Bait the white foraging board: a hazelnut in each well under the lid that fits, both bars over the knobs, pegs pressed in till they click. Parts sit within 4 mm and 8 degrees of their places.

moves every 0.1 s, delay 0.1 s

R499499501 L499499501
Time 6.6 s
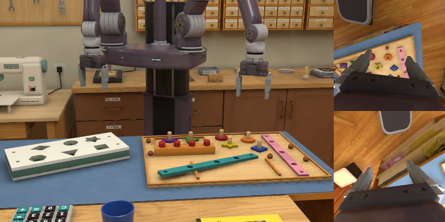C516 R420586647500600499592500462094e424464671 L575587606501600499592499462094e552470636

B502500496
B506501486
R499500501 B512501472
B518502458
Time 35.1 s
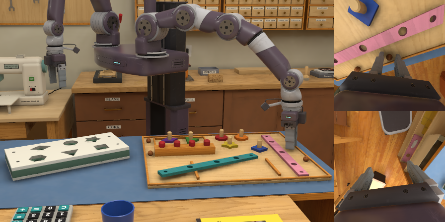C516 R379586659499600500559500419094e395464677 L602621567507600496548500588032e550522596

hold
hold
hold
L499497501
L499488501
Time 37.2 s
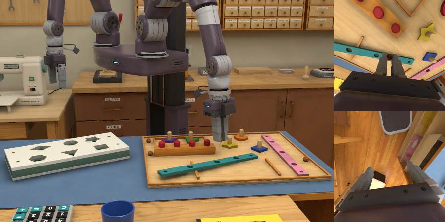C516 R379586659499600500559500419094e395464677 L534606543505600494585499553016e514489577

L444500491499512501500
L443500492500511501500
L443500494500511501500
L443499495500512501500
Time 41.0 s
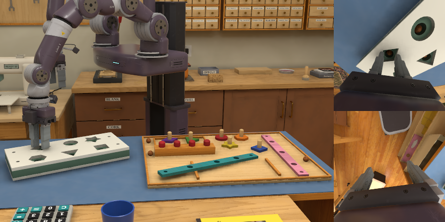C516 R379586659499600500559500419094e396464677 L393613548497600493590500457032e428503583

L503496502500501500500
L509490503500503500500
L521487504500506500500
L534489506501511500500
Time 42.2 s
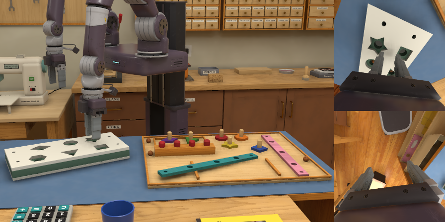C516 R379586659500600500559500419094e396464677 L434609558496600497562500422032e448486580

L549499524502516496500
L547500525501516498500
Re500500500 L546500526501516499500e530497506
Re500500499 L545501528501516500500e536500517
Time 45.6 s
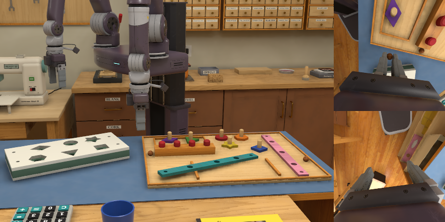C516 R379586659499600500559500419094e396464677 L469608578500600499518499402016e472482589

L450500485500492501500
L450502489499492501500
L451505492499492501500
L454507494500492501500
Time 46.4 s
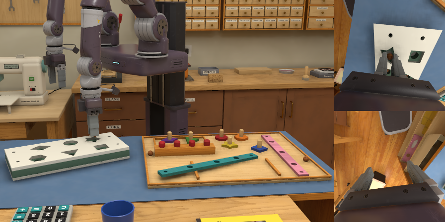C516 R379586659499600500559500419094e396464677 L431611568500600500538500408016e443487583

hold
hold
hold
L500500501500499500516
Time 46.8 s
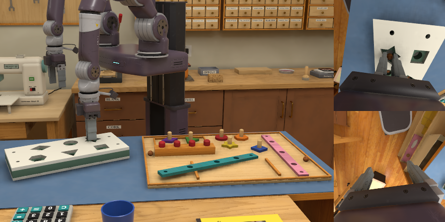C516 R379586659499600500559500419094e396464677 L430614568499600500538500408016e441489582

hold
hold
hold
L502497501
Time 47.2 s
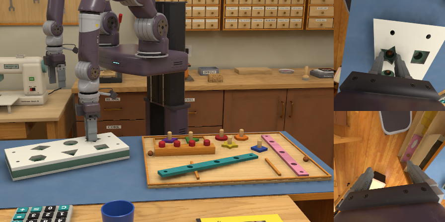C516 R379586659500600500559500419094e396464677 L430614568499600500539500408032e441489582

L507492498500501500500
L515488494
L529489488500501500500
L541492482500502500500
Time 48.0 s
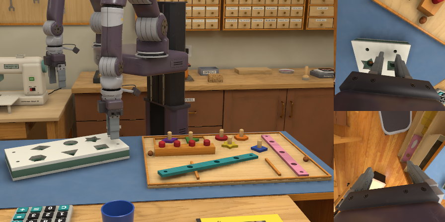C516 R379586659500600500559500419094e396464677 L453609558499600500536500407032e460484575

L551503488500502499500
L546506490500502499500
L533511494
L518514498
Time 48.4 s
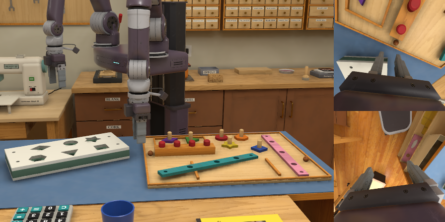C516 R379586659500600500559500419094e396464677 L475611552499600500533500406032e477486571

L508509500
hold
hold
L500499501
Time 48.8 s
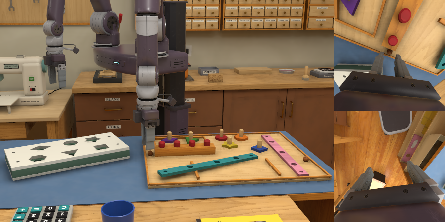C516 R379586659499600500559500419094e396464677 L480615551500600500533500405032e480490569

L500500501
L500507501
L500514501499500500500
L500514501
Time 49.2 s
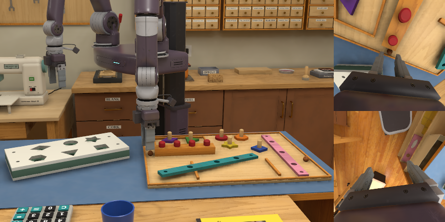C516 R379586659499600500559500419094e396464677 L480615551500600500533500406032e480491568

L500509501
L500504502
hold
hold
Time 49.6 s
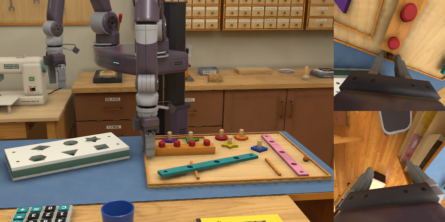C516 R379586659499600500559500419094e396464677 L479621551500600499533499406032e480496566

hold
L500499501500500500481
hold
hold
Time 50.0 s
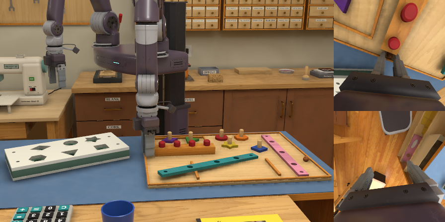C516 R379586659499600500559500419094e396464677 L479621551500600499533499406017e480496566

hold
L500497501
L500489501
L498479501
L489471501500498500500
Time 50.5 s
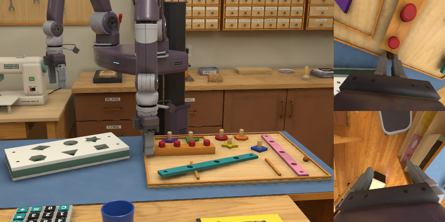C516 R379586659499600500559500419094e396464677 L479619551500600499533499406017e480494567

L478469500500495500500
L464476499500492500500
L452487499501491500500
L446495498501490501500
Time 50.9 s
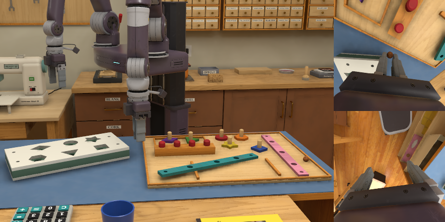C516 R379586659499600500559500419094e396464677 L470608551501600498539498408017e472484572

L446501498500490501500
L451506499500491502500
L459510499500492502500
L474514500500494501500
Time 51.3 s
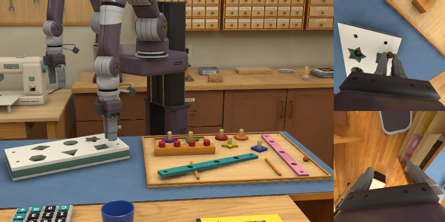C516 R379586659499600500559500419094e396464677 L447608549501600499552499415017e457486574

L488515500
L496510501
hold
hold
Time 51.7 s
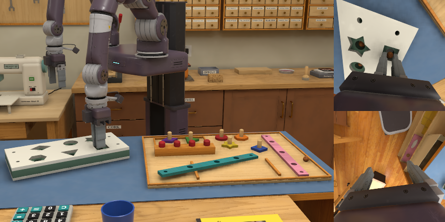C516 R379586659499600500559500419094e396464677 L440614549500600499557500418017e452492573

hold
hold
L500499501500500500515
hold
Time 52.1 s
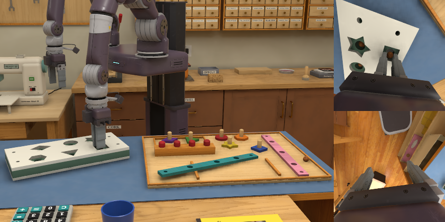C516 R379586659499600500559500419094e396464677 L440614549500600499557499418017e452492573

hold
hold
L502498501
L506491498500498501500
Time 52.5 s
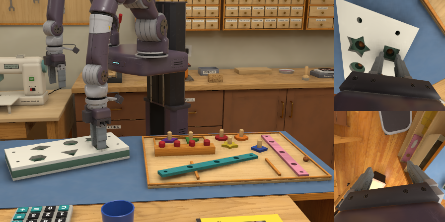C516 R379586659499600500559500419094e396464677 L440614549500600499557500418032e452492573

L513485494499495501500
L526485488499489501500
L538489483498485502500
L546494481498483502500
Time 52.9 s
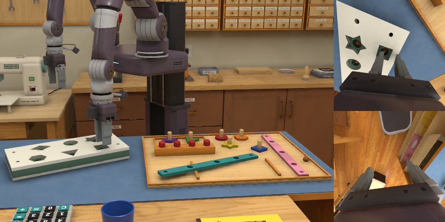C516 R379586659500600500559500419094e396464677 L446609546498600498564500423032e457488573

L550497480498481502500
L551498481497481502500
L551499483497481501500
L552499484497481500500
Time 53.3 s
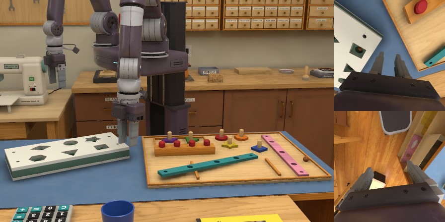C516 R379586659500600500559500419094e396464677 L467608537495600494582501443032e473487569

L553499486497481500500
L554499488496481501500
L554499489496481500500
L555499490496481500500
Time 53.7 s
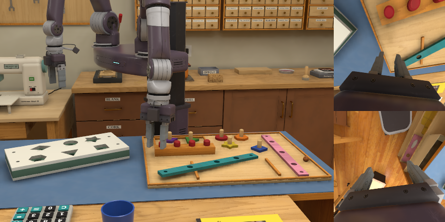C516 R379586659500600500559500419094e396464677 L490607530495599489595501468032e489489569

L555499492497481500500
L556499494497481499500
L556499495496481499500
L556499497496481499500
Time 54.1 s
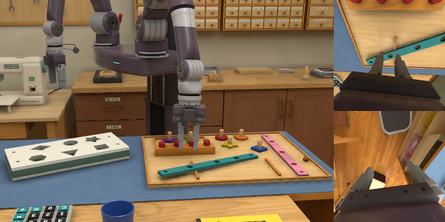C516 R379586659500600500559500419094e396464677 L514607526499599484600501496032e503491570

L556499500497481499500
L556499501497481498500
L556499503497481498500
L556499505497481498500
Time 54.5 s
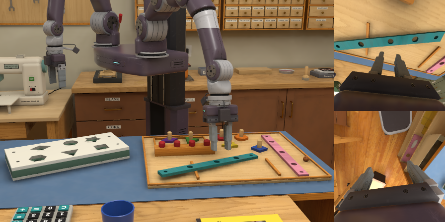C516 R379586659499600500559500419094e396464677 L538607525505598479597501524032e516495573

L556499506497481498500
L556499507497481497500
L556499510497481497500
L555499512497481497500
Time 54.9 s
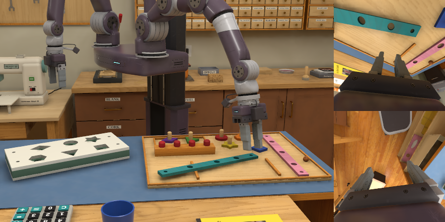C516 R379586659499600500559500419094e396464677 L563607527513597478586500551032e527500577

L555499513497481497500
L555500514497481497500
L553502516498481496500
L549505516498482496500
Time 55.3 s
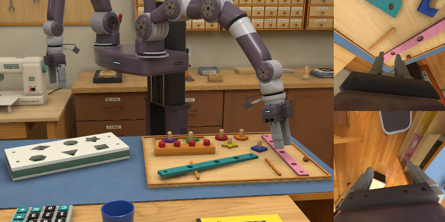C516 R379586659499600500559500419094e396464677 L587607532522595478569501573032e536507581

L543508515498484497500
L530512511499489497500
L516515506500494498500
L506510503
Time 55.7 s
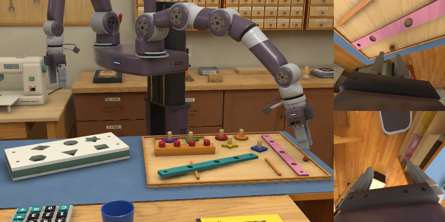C516 R379586659499600500559500419094e396464677 L604610538529594482552501586032e543519585

hold
hold
hold
hold
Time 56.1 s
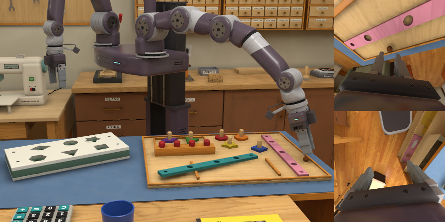C516 R379586659499600500559500419094e396464677 L607614539530594483549500587032e543523585

hold
L498499500
hold
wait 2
L499507501500499499500
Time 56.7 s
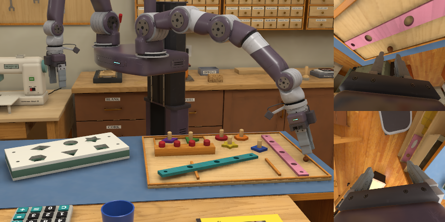C516 R379586659499600500559500419094e396464677 L607614539530594483549500587032e543522585

L499515500
L499514500
L499509501499500500500
L499504501
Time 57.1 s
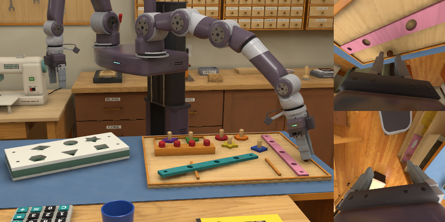C516 R379586659499600500559500419094e396464677 L606619539531594483548500588032e543527585

hold
hold
hold
L499499500500500500481
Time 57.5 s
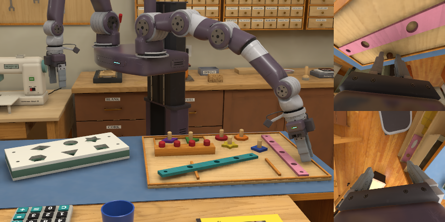C516 R379586659499600500559500419094e396464677 L606620539531593483548500588032e543528585

hold
hold
hold
L500497501
L500488501
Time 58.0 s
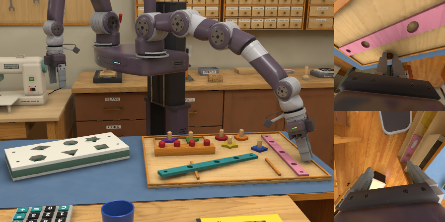C516 R379586659499600500559500419094e396464677 L606620539531594483548500588017e543528585

L498478500
L488472492500503500500
L477471483500506500500
L467477473501509500500
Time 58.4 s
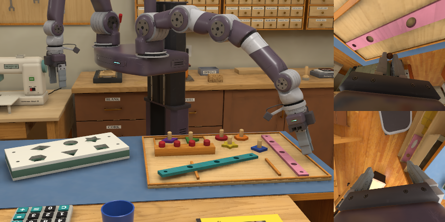C516 R379586659499600500559500419094e396464677 L605613537531593482550500587017e542520584

L459486467501510501500
L455493465500511501500
L453497466500512501500
L452498468500511501500
